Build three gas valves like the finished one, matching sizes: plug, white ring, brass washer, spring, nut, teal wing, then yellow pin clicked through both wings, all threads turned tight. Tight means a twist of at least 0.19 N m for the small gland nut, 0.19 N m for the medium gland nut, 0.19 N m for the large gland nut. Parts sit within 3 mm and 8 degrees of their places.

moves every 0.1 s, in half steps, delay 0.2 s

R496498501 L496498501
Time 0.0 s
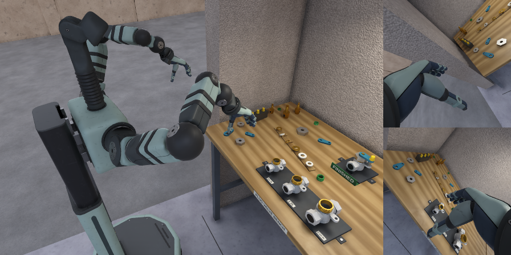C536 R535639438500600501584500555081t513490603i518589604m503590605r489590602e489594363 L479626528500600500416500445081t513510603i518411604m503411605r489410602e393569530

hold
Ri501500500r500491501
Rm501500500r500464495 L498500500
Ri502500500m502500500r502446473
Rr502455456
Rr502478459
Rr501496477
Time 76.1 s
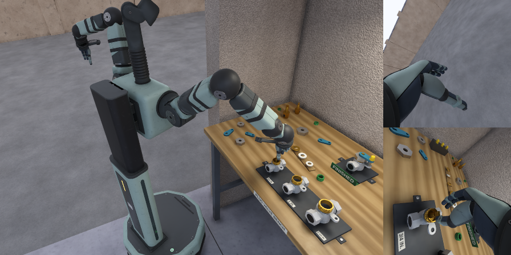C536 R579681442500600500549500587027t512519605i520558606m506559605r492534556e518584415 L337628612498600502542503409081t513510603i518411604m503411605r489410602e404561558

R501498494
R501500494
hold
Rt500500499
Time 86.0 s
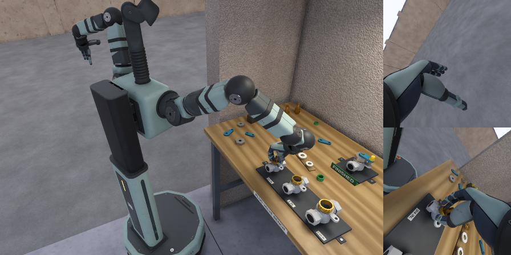C536 R573683434499600500462500593026t513520604i520559606m506559606r492534556e530592420 L337628613498600502542503409081t513510603i518411604m503411605r489410602e404561558

R502500500
hold
Rm499498499
hold
hold
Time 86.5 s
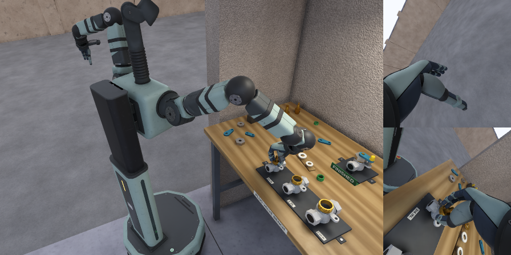C536 R574683434499600500462500592026t513520604i520559606m506560606r492534556e531593420 L337628613498600502542503409081t513510603i518411604m503411605r489410602e404561558

hold
hold
hold
R502498498m500498499
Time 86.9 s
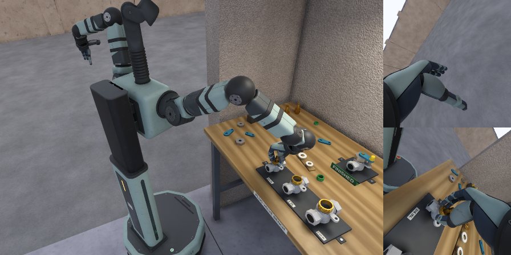C536 R574683434499600500462500592026t513520604i520559606m505559605r492534556e531593420 L337628613498600502542503409081t513510603i518411604m503411605r489410602e404561558

hold
hold
R502500500
Rm500497500
hold
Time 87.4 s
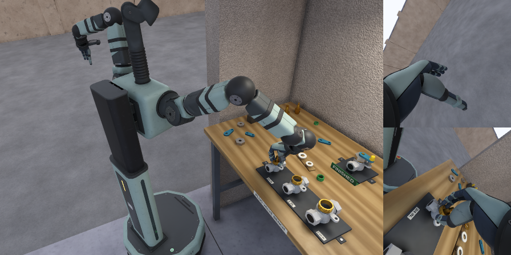C536 R574683434499600500462500592026t513520604i520559606m506560605r492534556e531593420 L337628613498600502542503409081t513510603i518411604m503411605r489410602e404561558

Rm499496500
hold
hold
hold
